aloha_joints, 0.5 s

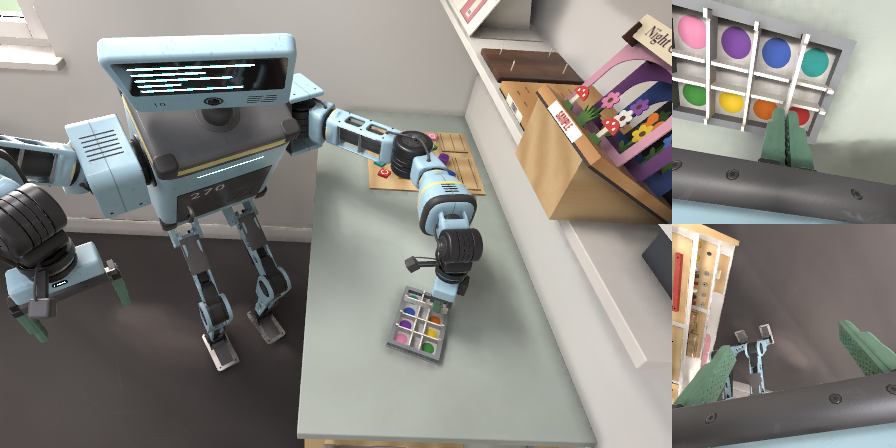R joints 12 130 34 98 128 -91 28, 466 -372 271, 0 0 -100, 0 -100 0, 110. L joints 123 31 -92 59 -89 89 63, 663 280 42, 0 0 -100, -58 82 0, 2. Torso joints 320. Base. Camera 982 -276 856, -57 43 -70, 56 83 5
[2.152, 0.543, -1.604, 1.036, -1.550, 1.552, 1.108, 0.02, 0.204, 2.275, 0.592, 1.716, 2.229, -1.580, 0.487, 1.00, 0.320, 0.000, 0.000, 0.000]

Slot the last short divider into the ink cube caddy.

[2.149, 0.536, -1.602, 1.030, -1.550, 1.545, 1.096, 0.00, 0.204, 2.275, 0.592, 1.715, 2.229, -1.580, 0.486, 1.00, 0.320, 0.000, 0.000, 0.000]
